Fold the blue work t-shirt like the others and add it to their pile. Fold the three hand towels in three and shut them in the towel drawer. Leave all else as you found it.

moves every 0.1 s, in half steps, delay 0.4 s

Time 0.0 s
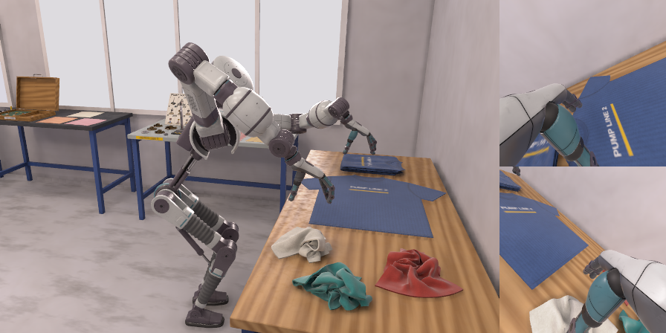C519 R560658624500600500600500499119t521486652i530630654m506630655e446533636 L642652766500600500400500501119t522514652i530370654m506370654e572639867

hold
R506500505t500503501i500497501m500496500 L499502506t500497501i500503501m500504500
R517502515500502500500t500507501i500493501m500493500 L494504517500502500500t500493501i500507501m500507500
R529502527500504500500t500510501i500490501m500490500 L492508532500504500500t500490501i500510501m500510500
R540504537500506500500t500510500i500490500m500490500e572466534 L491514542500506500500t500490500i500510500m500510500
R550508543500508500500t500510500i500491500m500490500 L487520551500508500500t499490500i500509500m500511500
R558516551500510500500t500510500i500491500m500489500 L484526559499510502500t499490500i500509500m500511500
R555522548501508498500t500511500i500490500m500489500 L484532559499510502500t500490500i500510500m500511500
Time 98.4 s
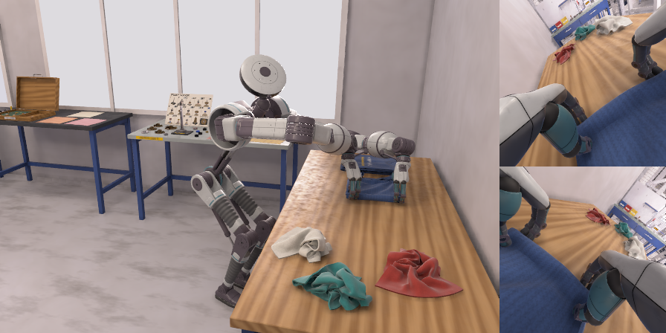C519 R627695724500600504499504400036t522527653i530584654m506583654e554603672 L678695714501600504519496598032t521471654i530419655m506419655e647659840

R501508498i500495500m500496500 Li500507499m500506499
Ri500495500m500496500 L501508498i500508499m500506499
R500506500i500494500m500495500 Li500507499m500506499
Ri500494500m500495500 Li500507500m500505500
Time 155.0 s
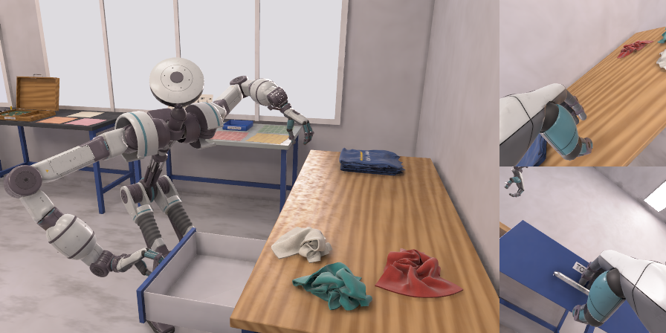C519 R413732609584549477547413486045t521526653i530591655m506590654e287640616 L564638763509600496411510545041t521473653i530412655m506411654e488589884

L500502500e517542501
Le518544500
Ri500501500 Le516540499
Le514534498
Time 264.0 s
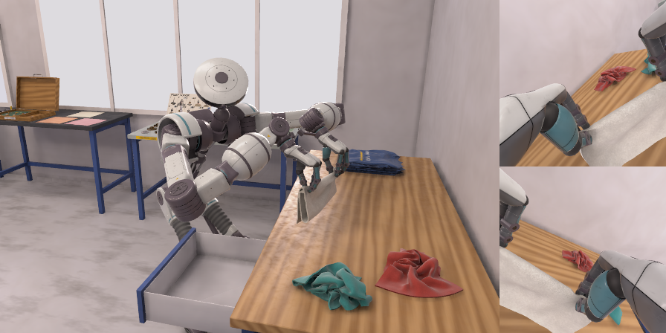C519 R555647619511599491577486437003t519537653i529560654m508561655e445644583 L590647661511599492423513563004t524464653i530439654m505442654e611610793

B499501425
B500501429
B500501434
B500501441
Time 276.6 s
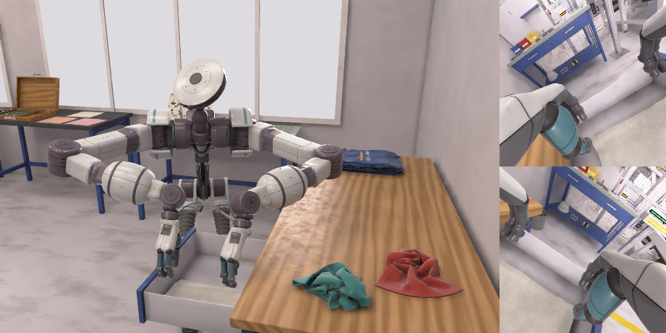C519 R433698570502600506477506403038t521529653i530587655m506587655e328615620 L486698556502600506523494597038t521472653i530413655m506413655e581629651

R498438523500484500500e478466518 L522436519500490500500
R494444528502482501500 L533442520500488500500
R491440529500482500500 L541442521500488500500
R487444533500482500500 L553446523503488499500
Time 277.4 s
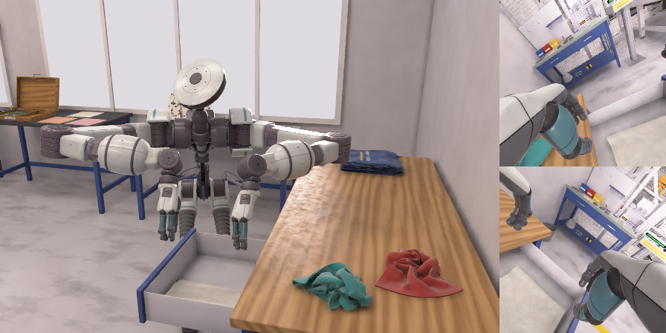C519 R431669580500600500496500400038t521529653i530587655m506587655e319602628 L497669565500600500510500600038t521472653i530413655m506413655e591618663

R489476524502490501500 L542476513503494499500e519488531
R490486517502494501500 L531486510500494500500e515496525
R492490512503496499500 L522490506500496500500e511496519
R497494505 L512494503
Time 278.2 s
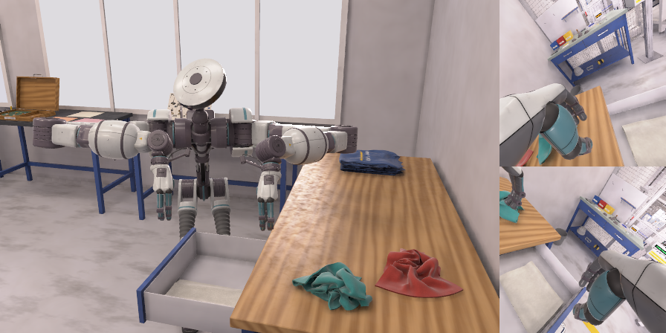C519 R427658591500600501510500401038t521529653i530587655m506587655e310597637 L514658571500600500499500600038t521472653i530413655m506413655e600613676

L512496503500498500500t500503500m500497500
L526494506500496500500
L542492509500496500500i500499500
L556490513500494500500
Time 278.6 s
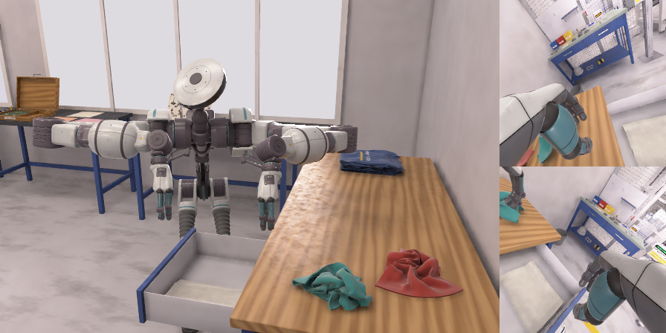C519 R427658591500600500510500401038t521529653i530587655m506587655e310597637 L514658571500600500499500600039t521472653i530413655m506412655e600613676

L569490517500492500500
L581490520500492500500e526498558
L586490520500492500500e523494559
L586490520500490500500
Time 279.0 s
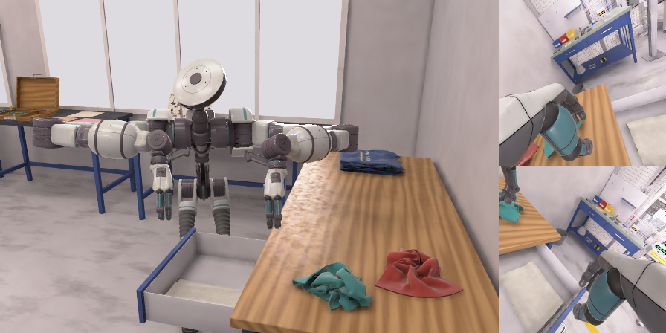C519 R427658591500600501510500401038t521529653i530587655m506587655e309597637 L523656573500600500496500600044t521474653i530410655m506410655e603614682

L586492518500490500500
L586498518501490498500
L586498520501490498500
L584496519500490500500
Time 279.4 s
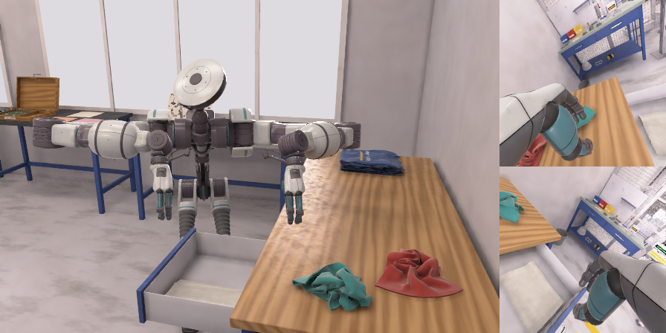C519 R427658591500600500510500401038t521529653i530587655m506587655e309597637 L539654577500600500490500600044t521474653i530410655m506410655e607614692

L584496519500492500500e513500552
L586498520500492500500e510496549
L586500518500490500500
L584502519500490500500
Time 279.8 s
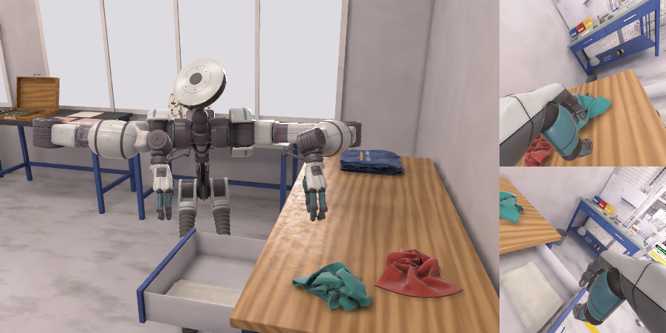C519 R427658591500600501510500401038t521529653i530587655m506587655e309597637 L560653581500600500482500598044t521474653i530410655m506410655e612616707

L584504519501490498500
L584506519501490498500
L585510518500490500500
L584512519498492499500
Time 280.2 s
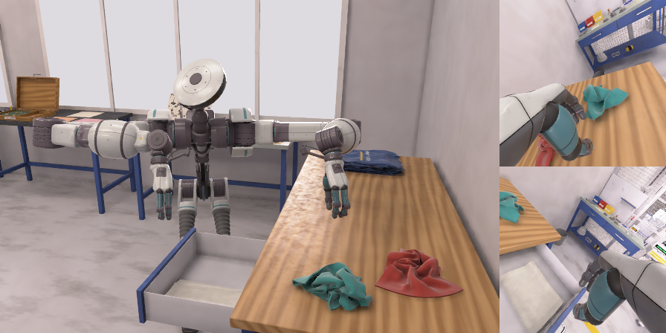C519 R427658591500600500510500401038t521529653i530587655m506587655e309597637 L576653585500600500476500597044t521474653i530410655m506410655e614616715

L586516520499492497500
L584518519501490498500
L584520519500490500500
L582522518500492500500
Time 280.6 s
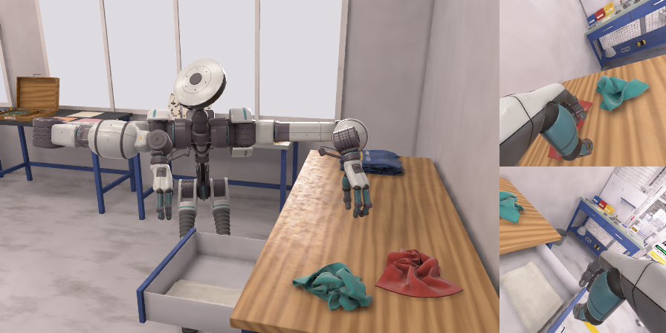C519 R427658591500600500510500401038t521529653i530587655m506587655e309597637 L595655589500600500469500595044t521474653i530410655m506410655e615617724

L584524519500492500500
L582526518498490499500
L574524517499490497500
L566522515501492498500
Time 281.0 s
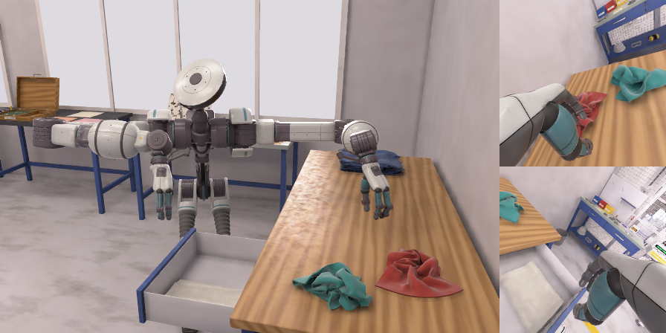C519 R427658591500600500510500401038t521529653i530587655m506587655e309597637 L616659593500600500462500593044t521474653i530410655m506410655e615619732

L554520512500494500500
L543518511
L532512508499496497500
L522508504
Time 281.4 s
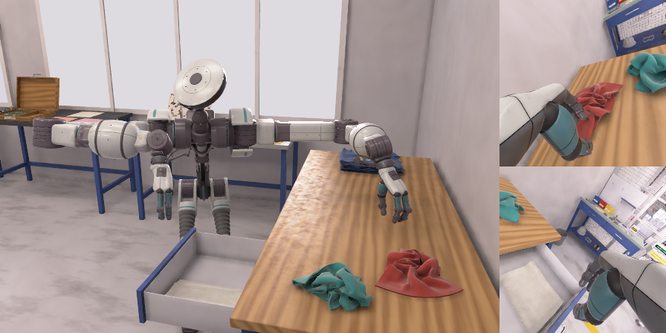C519 R427658591500600500510500401038t521529653i530587655m506587655e309597637 L632665597500600500456500590044t521474653i530410655m506410655e616619735

L510504502
L504502502
L500500500500500500500
hold
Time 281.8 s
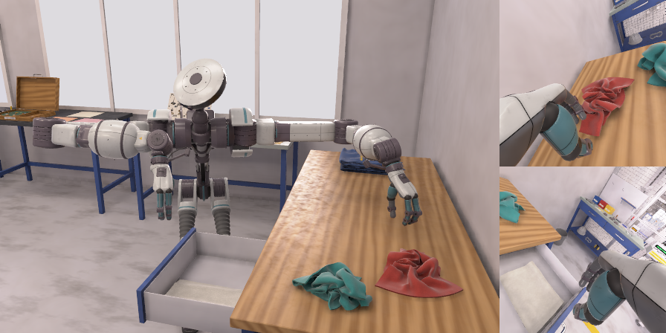C519 R427658591500600500510500401038t521529653i530587655m506587655e310597637 L639667599500600500454500589044t521474653i530410655m506410655e616620737

L501500498t500499501i500502500m500502500
L504504495500504500500t500498500m500501500
L511506490500510500500t501491499i500506499m500503499
L516510485500514500500t500499500i500501500m500501500
L520516481500518500500t500494499i500504499m500503499
L525524479500524500500t499502500i500499500m500501500e501498474
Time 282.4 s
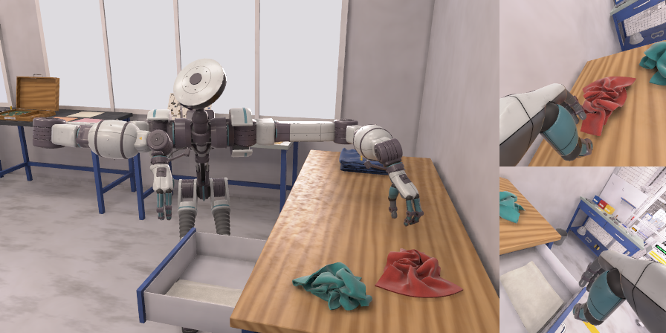C519 R427658591500600500510500401038t521529653i530587655m506587655e310597637 L640668599500600500454500589044t521474653i530410655m506410655e616620737

L529528476500528500500e501498470
L527532475497530501500e500502462
L524538478500530500500e498506462
L519540483500530500500e497506463
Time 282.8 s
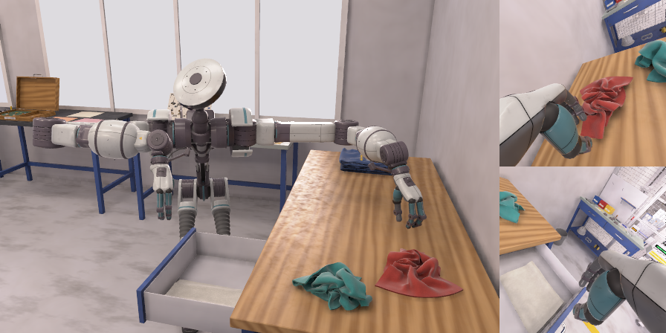C519 R427658591500600500510500400038t521529653i530587655m506587655e310597637 L643670596500600500463500593036t522470653i530414654m506412654e616620733

L516540485498528499500e497506468
L514542489498518499500
L509538491497510501500
L505536494498508499500
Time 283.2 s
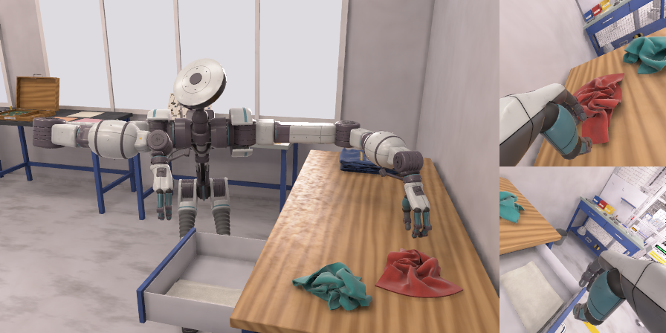C519 R427658591500600500510500400038t521529653i530587655m506587655e310597637 L649678590500600501488499599037t521471653i530414654m506413654e615621723

L504530495498506499500
L504524497
L501518498500502500500
hold
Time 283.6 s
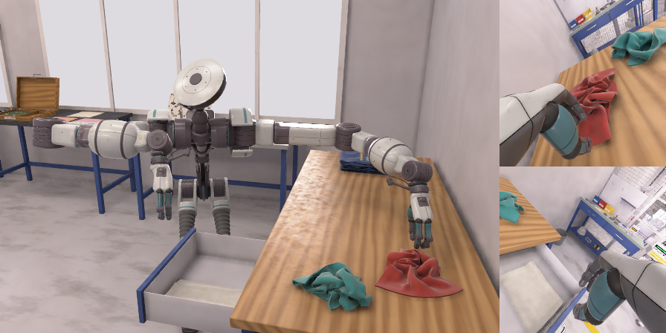C519 R427658591500600500510500401038t521529653i530587655m506587655e310597637 L652687587500600499501501600037t521471653i530414654m506413654e614623718

hold
hold
hold
hold
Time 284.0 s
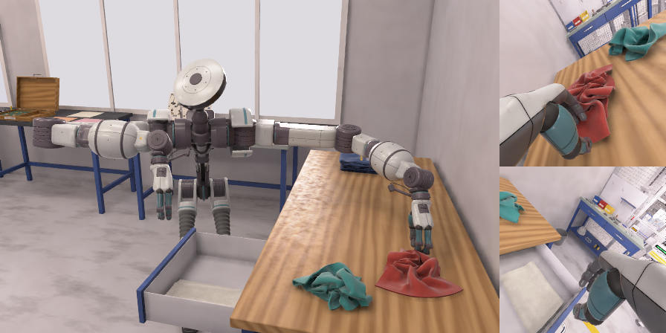C519 R427658591500600500510500401038t521529653i530587655m506587655e310597637 L652692587500600499504501600037t521471653i530414654m506413654e614624717

L501504498
L501506498
L500508500
L499506502
L500506500
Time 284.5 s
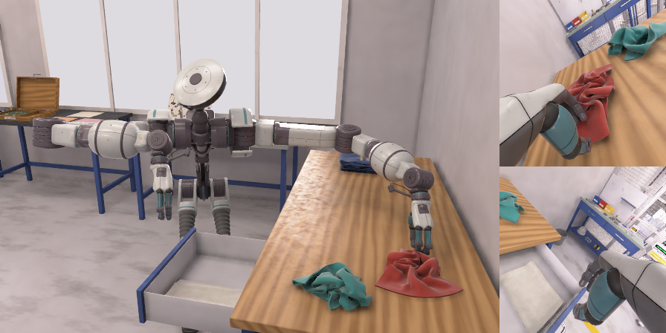C519 R427658591500600500510500401038t521529653i530587655m506587655e310597637 L652692586500600499504501600037t521471653i530414654m506413654e614624717

L500508500
L500508500
L500508500i500499500
L500506500
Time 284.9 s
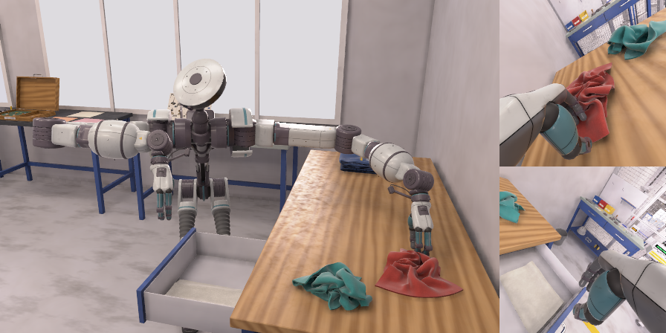C519 R427658591500600501510500401038t521529653i530587655m506587655e310597637 L652693586500600499504501600037t521471653i530414654m506413654e614624717

hold
L500504500i500499501
L500506500
Lm500499501
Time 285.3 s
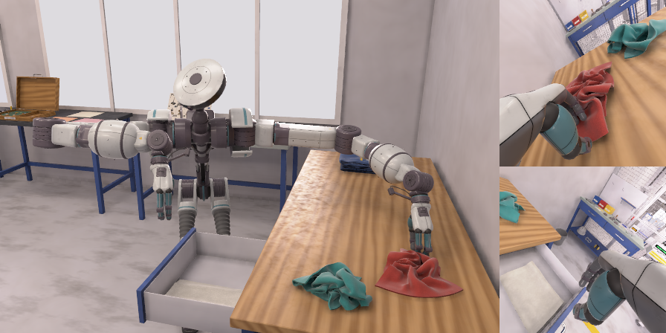C519 R427658591500600500510500401038t521529653i530587655m506587655e310597637 L652695586500600498504502600037t521471653i530413654m506413654e614625716

L502506501
hold
R501500498 L500508500i500498500
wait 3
Lt500498500i500503500m500504499
Lt500496500i500505500m500506499
Lm500505500
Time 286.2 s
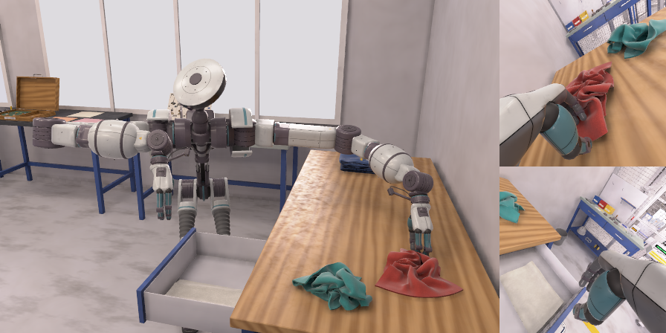C519 R427658591500600500510500401038t521529653i530587655m506587655e310597637 L652695587500600498504502600038t521471653i530413654m506413655e614625717

L502506501t500497500i500505500m500504500
L502506501t500497500i500505500m500504500
Li500505500m500505500
Lt500497500i500506500m500505500
L502508501t500497500i500506500m500505500
Lt500497500i500506499m500505500
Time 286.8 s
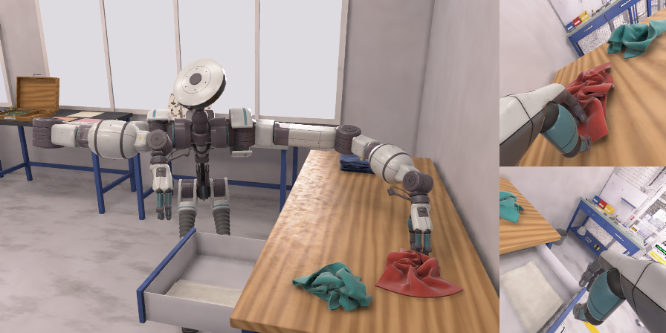C519 R426658591500600500510500400038t521529653i530587655m506587655e309597637 L652695586500600498504502600028t521467653i530418655m506419654e614625716

Lt500497500i500507499m500505500
Lt500497500i500506500m500505500
Lt500496500m500505500
Lt500496500i500506500m500505500
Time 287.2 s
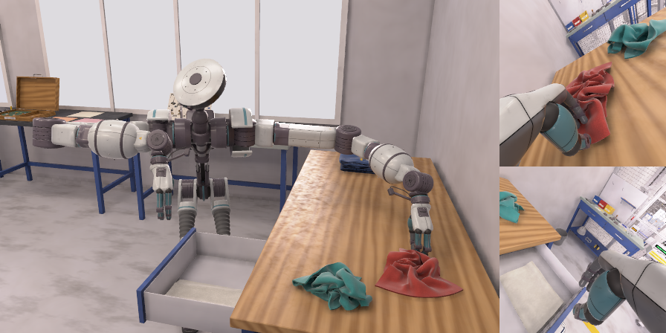C519 R426658591500600500510500400038t521529653i530587655m506587655e310597637 L652695586500600498504502600019t521463653i530423655m506425654e614625716

Lt500496500i500507499m500505500
Lt500496500i500507499m500505500
Lt500496500i500506499m500505500
Lt500496500i500505500m500505500
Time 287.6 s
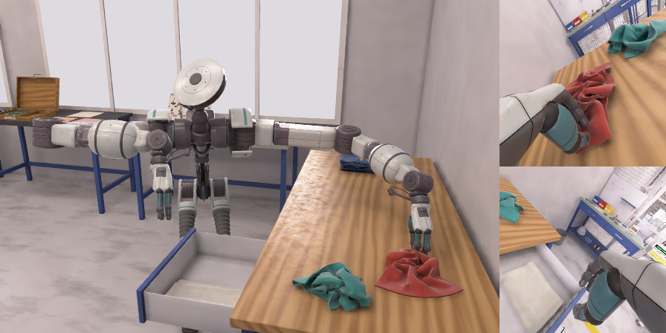C519 R426658591500600500510500401038t521529653i530587655m506587655e310597637 L652695586500600498504502600010t522460653i530429655m506431655e614625716

Lt500496500i500505499
Lt500495500i500504499
Lt500495500
Lt500495500
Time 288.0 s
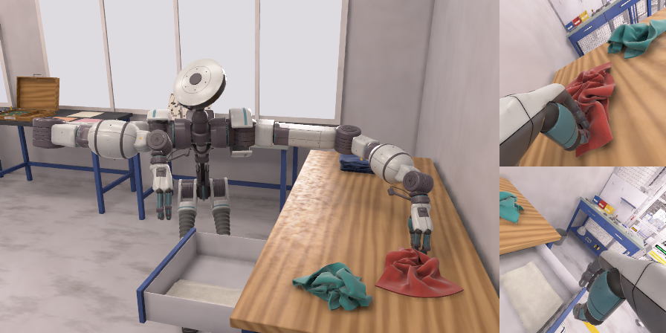C519 R426658591500600500510500401038t521529653i530587655m506587655e310597637 L652695586500600498504502600000t522455653i530436655m506437655e614625716

Lt500494500
Li500501500
Lt501485495i499510497m500504498
Lt503472488i499519492m501509495
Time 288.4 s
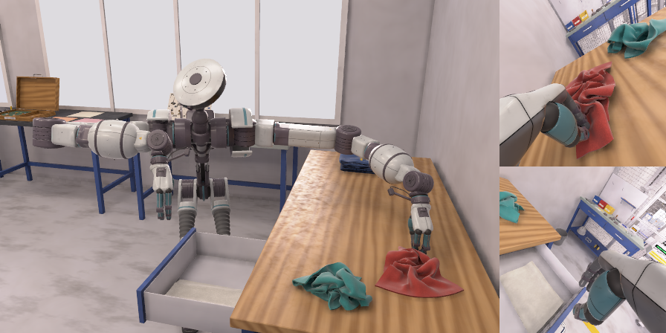C519 R427658591500600500510500401038t521529653i530587655m506587655e310597637 L652695586500600498504502600000t522452654i530438655m506439654e614625716

L500508500t505463482i498526488m501511494
hold
hold
Lt507465483
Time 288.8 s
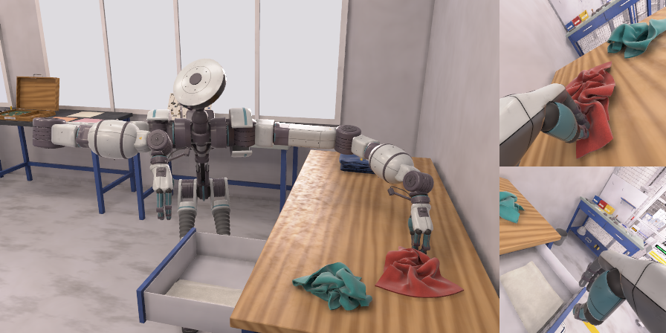C519 R427658591500600500510500401038t521529653i530587655m506587655e310597637 L652695586500600498504502600000t520448654i529437655m506441654e614625716

L500506500
L500508500
hold
L500506500500502500500
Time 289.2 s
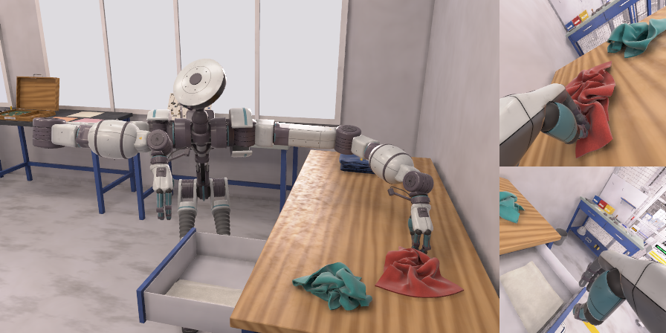C519 R427658591500600500510500401038t521529653i530587655m506587655e310597637 L653695586500600498504502600000t519448653i530439654m505442653e614625716

hold
L500508500
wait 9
L500498500
L499490502500498500500
L500480504500496500500
L500468504
L499458506500496500500
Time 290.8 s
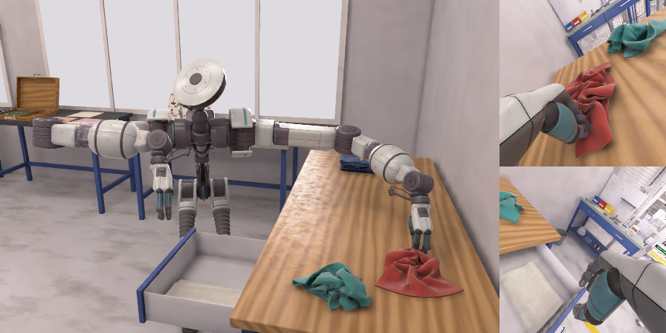C519 R427658591500600500510500401038t521529653i530587655m506587655e310597637 L653695586500600498504502600000t519448653i530439654m505442653e614625716

L498452510500494500500
L499450513498492499500
L498450514498490499500t502501500i500498500m501493501
L494452517497488501500i500497500
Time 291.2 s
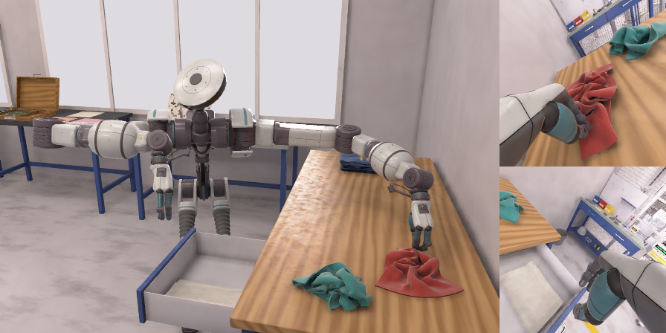C519 R427658591500600501510501401038t521529653i530587655m506587655e310597637 L653691587500600498502502600000t519448653i530439654m505442653e614624718

L493452519497486501500m501495501
L492452521496488498500t502491497i499505497m501501499
L493452523496488498500t502488496i499507497m500503499
L492454527497488501500t502493498i500504499m500502500
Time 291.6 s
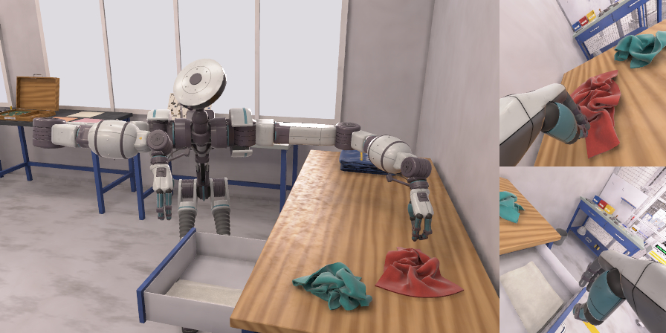C519 R427658591500600501510501401038t521529653i530587655m506587655e310597637 L652680590501600497496503600000t520448653i530438655m505441653e615622724

L491456529497488501500t501498499i500502500m500501500
L491462524497490501500t501499500i500501500m501500500
L492470523498492499500
L494478517498494499500t501498499
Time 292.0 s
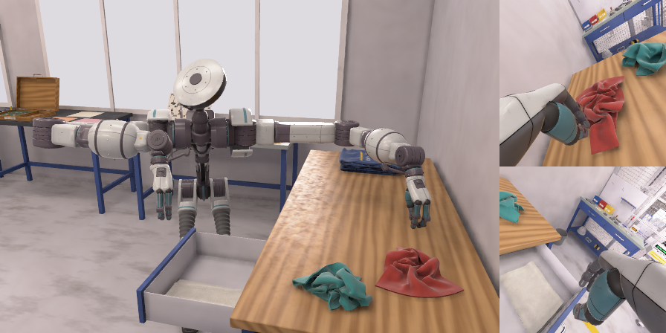C519 R427658591500600501510501401038t521529653i530587655m506587655e309597637 L651668595502600494485506599000t520448653i530435654m506437654e616620734

L497484512498496499500t501498499m499500500
L497492505499498502500
R500500500 Lt501497499i500502499
Lm500501500
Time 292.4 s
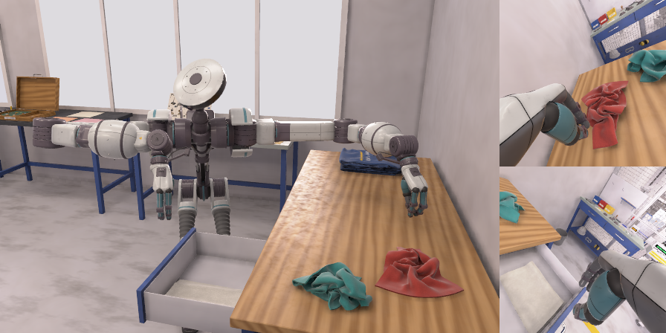C519 R427658591500600501510501401038t521529653i530587655m506587655e309597637 L649661600502600492479508597000t520449653i530435655m506436654e615619739

hold
L500502500
L502508496501496498500t501503500i500496500m500494500
L503516493503492499500t501515501i501484502m500484501
